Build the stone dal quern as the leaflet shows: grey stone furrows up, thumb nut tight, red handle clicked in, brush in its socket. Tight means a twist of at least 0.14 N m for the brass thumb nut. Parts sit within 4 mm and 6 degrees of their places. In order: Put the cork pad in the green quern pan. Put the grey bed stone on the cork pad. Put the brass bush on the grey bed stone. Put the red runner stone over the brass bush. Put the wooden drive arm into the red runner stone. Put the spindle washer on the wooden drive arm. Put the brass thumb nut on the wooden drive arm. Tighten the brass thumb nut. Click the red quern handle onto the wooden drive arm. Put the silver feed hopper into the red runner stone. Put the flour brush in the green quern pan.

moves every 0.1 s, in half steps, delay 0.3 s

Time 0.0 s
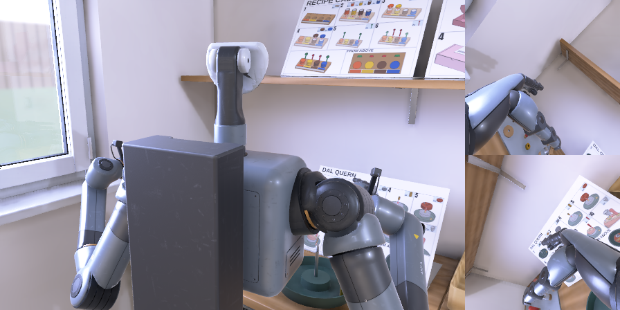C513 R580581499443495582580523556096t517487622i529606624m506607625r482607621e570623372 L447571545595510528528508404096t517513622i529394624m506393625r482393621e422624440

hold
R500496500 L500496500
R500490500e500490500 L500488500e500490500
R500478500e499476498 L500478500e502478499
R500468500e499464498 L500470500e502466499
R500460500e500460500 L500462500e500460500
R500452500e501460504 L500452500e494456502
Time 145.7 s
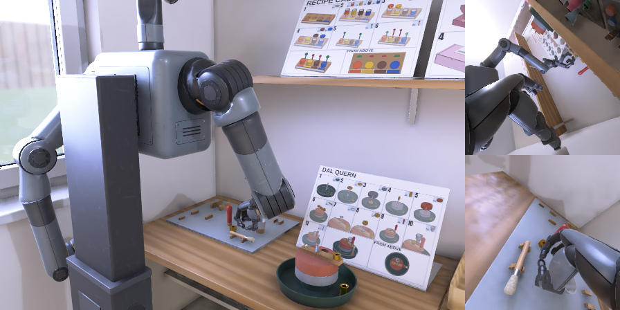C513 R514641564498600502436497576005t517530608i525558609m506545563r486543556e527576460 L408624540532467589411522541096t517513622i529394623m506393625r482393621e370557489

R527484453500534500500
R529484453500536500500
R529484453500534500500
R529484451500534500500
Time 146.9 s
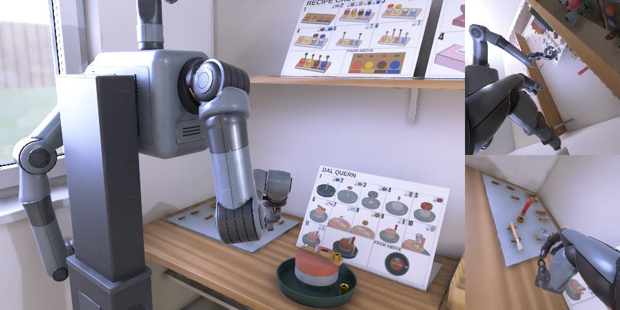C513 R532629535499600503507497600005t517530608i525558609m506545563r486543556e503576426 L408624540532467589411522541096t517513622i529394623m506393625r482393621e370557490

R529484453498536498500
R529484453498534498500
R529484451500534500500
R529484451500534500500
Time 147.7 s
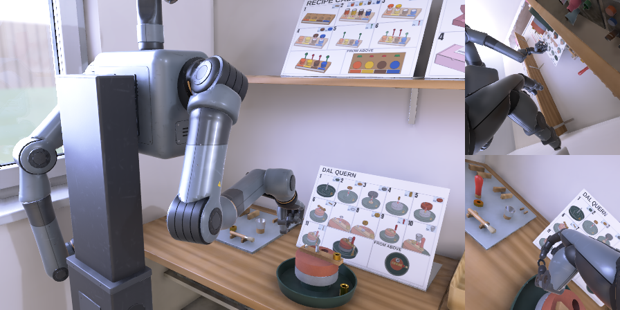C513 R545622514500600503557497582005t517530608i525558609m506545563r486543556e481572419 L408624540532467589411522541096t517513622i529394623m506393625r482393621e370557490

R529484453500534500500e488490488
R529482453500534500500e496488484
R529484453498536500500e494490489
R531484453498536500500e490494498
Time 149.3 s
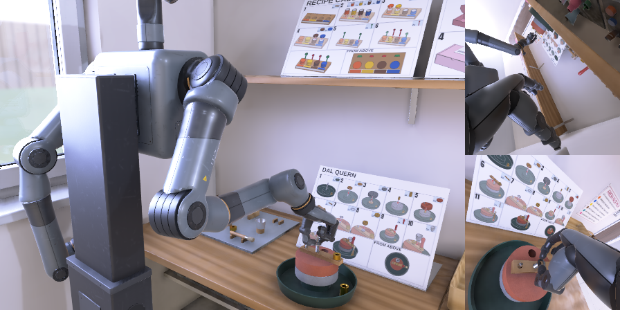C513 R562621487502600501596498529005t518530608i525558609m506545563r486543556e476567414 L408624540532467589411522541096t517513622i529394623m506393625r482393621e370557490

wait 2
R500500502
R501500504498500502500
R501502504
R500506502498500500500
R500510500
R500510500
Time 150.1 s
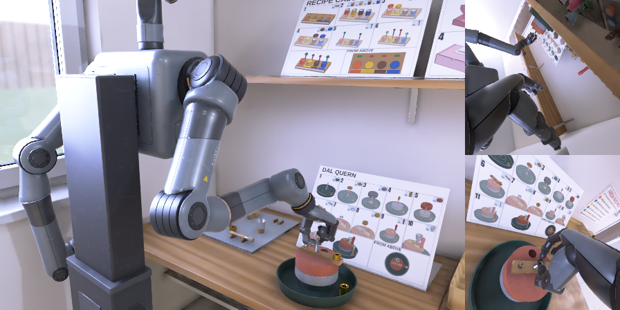C513 R562621488501600501596499529005t518530608i525558609m506545563r486543556e477568415 L408624540532467589411522541096t517513622i529394623m506393625r482393621e370557490

R500510500
R500510500
R500510500
R500510500
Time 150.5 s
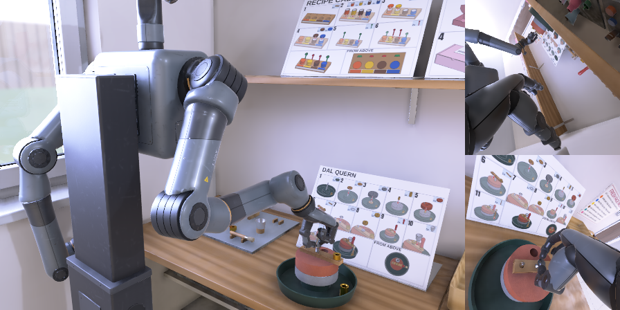C513 R562623488501600500596499529005t518530608i525558609m506545563r486543556e477568415 L408624540532467589411522541096t517513622i529394623m506393625r482393621e370557490

R500510500
R500508500
R502508500
R502510500
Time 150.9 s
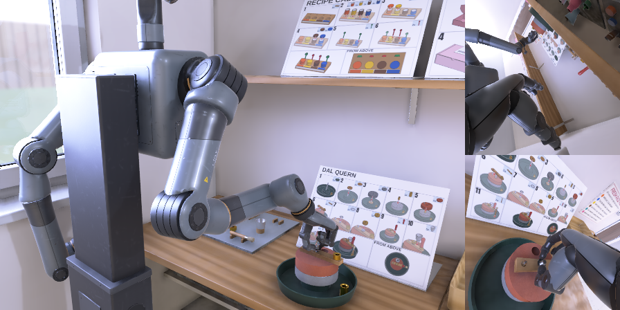C513 R562625488501600500596499529005t518530608i525558609m506545563r486543556e477569416 L408624540532467589411522541096t517513622i529394623m506393625r482393621e370557490

R500508500
R500500500
hold
hold
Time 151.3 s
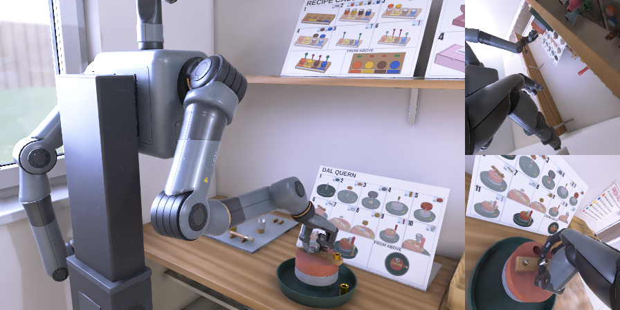C513 R562627488502600500596498529005t518530607i525558609m506545563r486543556e477569416 L408624540532467589411522541096t517513622i529394623m506393625r482393621e370557490

hold
hold
hold
Rt500504499i500496498
Rt500502499i500499499
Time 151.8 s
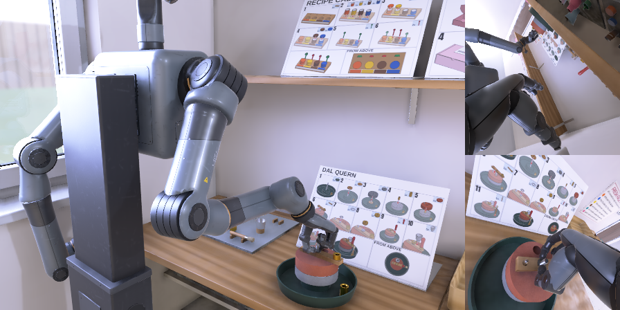C513 R562626488501600500596499529005t518530607i525558609m506545563r486543556e477569416 L408624540532467589411522541096t517513622i529394623m506393625r482393621e370557490

Rt500499500i500501500
hold
Rt500497500i500502500
Rt500496500i500504500m500500501r500500501
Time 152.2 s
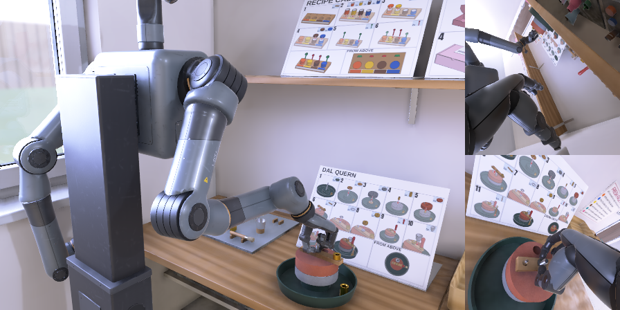C513 R562626488501600500596499529006t517530607i525559609m506545563r486543556e477569416 L408624540532467589411522541096t517513622i529394623m506393625r482393621e370557490

Rt500496500i500505500
Rt500499500i500505500m500499505r500499504
Rt500502500m500500506r500498506
R500498500i500501500m500500506r500498507
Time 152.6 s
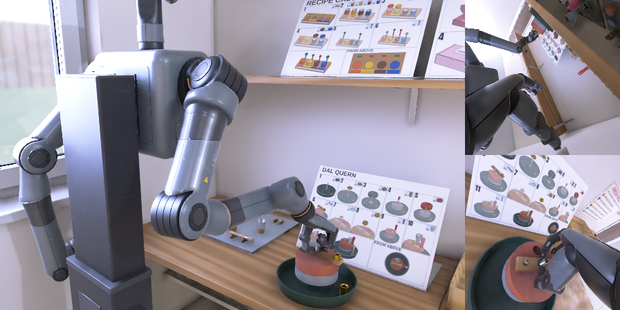C513 R562627488501600500596499529012t517526607i525563609m506545564r486543557e477569416 L408624540532467589411522541096t517513622i529394623m506393625r482393621e370557490

R500496500m500500506r500499505
R498484500m500499505r500500504
R498468502
R495454507
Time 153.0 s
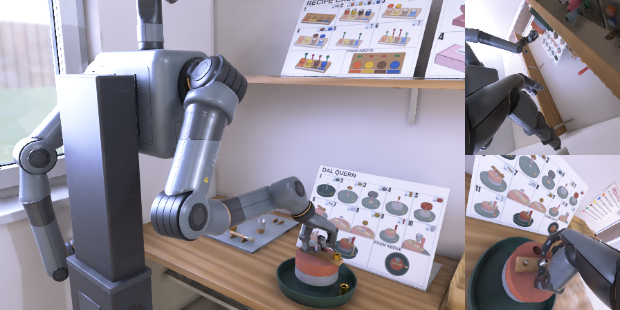C513 R562626488501600500596499529011t517527607i526565609m506544571r487540564e477569416 L408624540532467589411522541096t517513622i529394623m506393625r482393621e370557490

R492450511
R493466509
hold
R500498500
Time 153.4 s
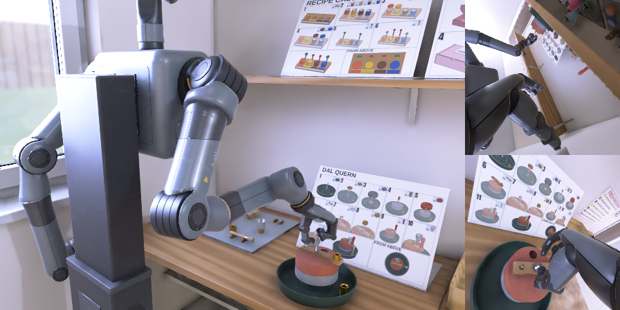C513 R561617489501600500596499529010t517527607i526565609m506544574r487540567e477568415 L408624540532467589411522541096t517513622i529394623m506393625r482393621e370557490

hold
hold
Rt500498504i500504505m500500504
Rt499488512i501515513m500504520
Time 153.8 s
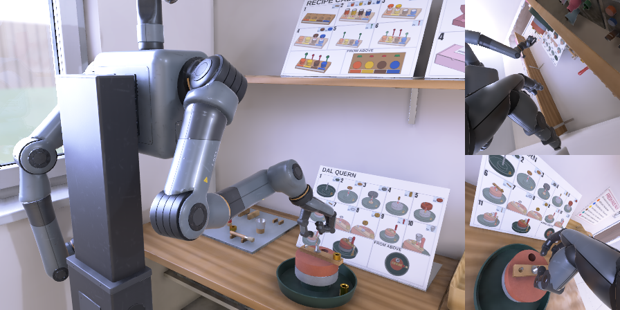C513 R560615490501600500596499529010t517527607i526565609m506544574r487540567e477569416 L408624540532467589411522541096t517513622i529394623m506393625r482393621e370557490

Rt499473516i502530515m500526542
Rt500467511i503534508m500550544
Rt501473503i502521501m500557527
Rm500534507
Rt500494498i500503499m500518499
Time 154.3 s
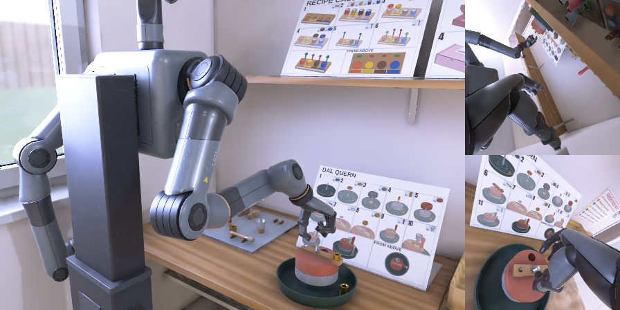C513 R560615490501600500596499529048t516508623i527590625m506556609r487540567e477569416 L408624540532467589411522541096t517513622i529394623m506393625r482393621e370557490

hold
hold
hold
R480508529500496500500t500504501i500497501m500499500
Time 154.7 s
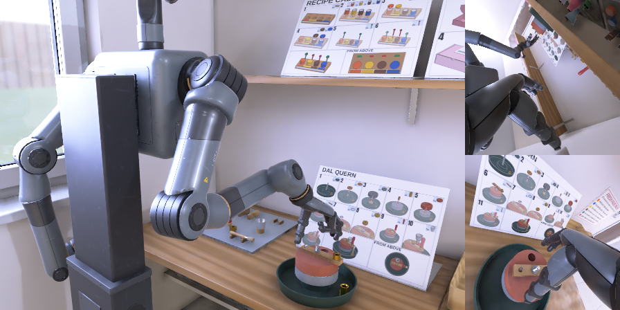C513 R560615490501600500596499529096t517488622i529605624m506604625r487540567e477569416 L408624540532467589411522541096t517513622i529394623m506393625r482393621e370557490

R458516561500490500500t500513502i499489501m500493500e510510513
R447520579500488500500t500518502i498484501m500488500e526512508
R442522583500488500500t500515501i499488500m500488500e521516519
R440524588500488500500t500511500i499489500m500488500e515522532
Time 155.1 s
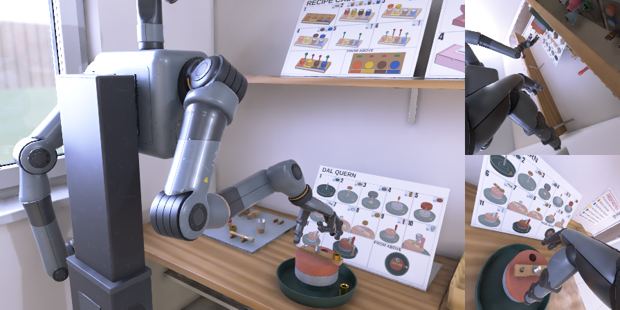C513 R557617494501600500595499531096t517490622i529604624m506606624r487540567e477570417 L408624540532467589411522541096t517513622i529394623m506393625r482393621e370557490

R440524588502486500500t500512500i499488500m500488500e531522530
R440522588502486500500t500514500i499488500m500488500e531522534
R440522586502486500500t500511500i499488500m500488500e534522539
R438524586500486502500t500502500i500495500m500488500e537522545
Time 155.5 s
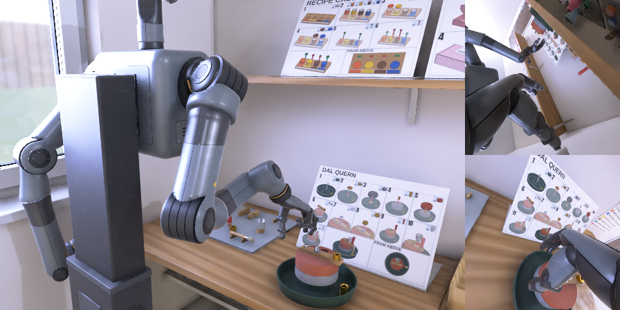C513 R545622513502600500592498540063t517508624i527586625m506590624r487540567e483574423 L408624540532467589411522541096t517513622i529394623m506393625r482393621e370557490

R438524588500486502500t500502500i500496500m500495500e544520550
R440522588502488500500t500502500m500495500e547518556
R440522588502488500500t500503499i500497499m500500499e555516561
R440522586500486500500i500499500m500498500e561514570
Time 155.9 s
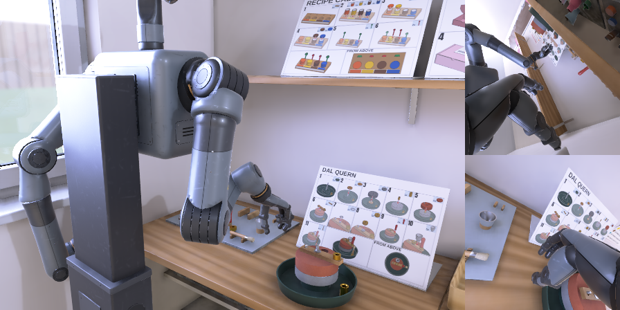C513 R531627532502600501587498549039t517519624i526574625m506575625r487540567e491579433 L408624540532467589411522541096t517513622i529394623m506393625r482393621e370557490

R442522585500486502500e556508577
R442522585502488502500e552502581
R445520581502488500500e539498583
R452518570500488500500t500500501e513496571
